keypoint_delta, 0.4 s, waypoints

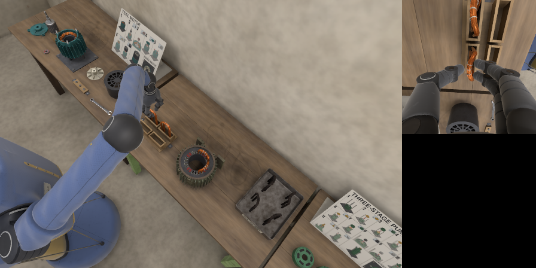R -170 1221 786, 1 100 0, -69 1 -73, 20, tips 0 -22 177, 15 20 178, -15 21 178. Base. Camera 1360, 7 88 47, 100 -8 0

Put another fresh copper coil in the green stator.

R501514499497500498503500504t500500500i500500500m500499500 B500500500
